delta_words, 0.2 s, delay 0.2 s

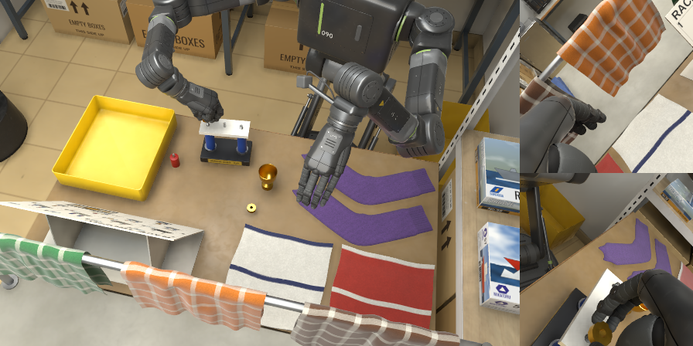R -139 1001 825, 1 100 0, 100 -1 0, 16, tips 15 30 124, 26 61 126, 7 61 125, -10 43 56, -22 42 51. L 126 832 520, 0 100 0, 50 0 87, 96, tips 15 12 123, 21 -106 124, 4 -106 125, -13 -107 122, -28 -104 102. Base. Camera 1173, 1 84 54, 100 -1 0

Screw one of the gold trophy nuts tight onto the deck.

R down 3 tipaway 0 close 15t503522492i496486494m500491496r500500500l500500500 L right 0 B500500500
